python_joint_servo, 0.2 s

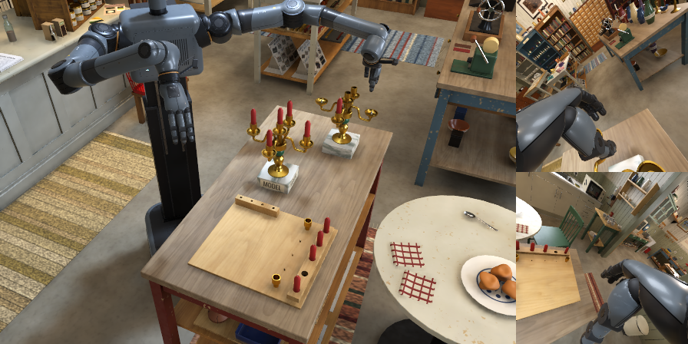R joints 79 45 -47 90 -123 91 -127, 607 -24 424, 0 0 -100, 100 0 0, 96, tips 17 -13 122, 29 106 123, 6 107 125, -18 107 121. L joints 44 99 -64 45 -102 92 -76, 326 789 292, 1 0 -100, 82 -57 0, 50, tips 17 -14 124, 27 -80 125, 6 -80 125, -13 -40 67. Torso joints 796. Base. Camera 1791 -163 1205, -74 23 -63, 30 95 0
right.servo_j([1.379, 0.778, -0.826, 1.563, -2.148, 1.594, -2.218])
right.gripper.move(0.096)
right.move_thumb(0.017, -0.013, 0.122)
right.move_index(0.029, 0.106, 0.123)
right.move_middle(0.006, 0.107, 0.125)
right.move_ring(-0.018, 0.107, 0.121)
left.servo_j([0.768, 1.733, -1.122, 0.785, -1.787, 1.598, -1.329])
left.gripper.move(0.050)
left.move_thumb(0.017, -0.014, 0.124)
left.move_index(0.027, -0.080, 0.125)
left.move_middle(0.006, -0.080, 0.125)
left.move_ring(-0.013, -0.040, 0.067)
torso.move(0.796)
base.move(0.000, 0.000, 0.000)

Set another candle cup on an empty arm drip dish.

right.servo_j([1.377, 0.777, -0.826, 1.554, -2.148, 1.588, -2.225])
left.servo_j([0.775, 1.727, -1.121, 0.783, -1.795, 1.603, -1.327])
left.move_thumb(0.017, -0.013, 0.124)
left.move_index(0.027, -0.079, 0.125)
left.move_ring(-0.013, -0.041, 0.066)
base.move(0.004, 0.000, -0.012)
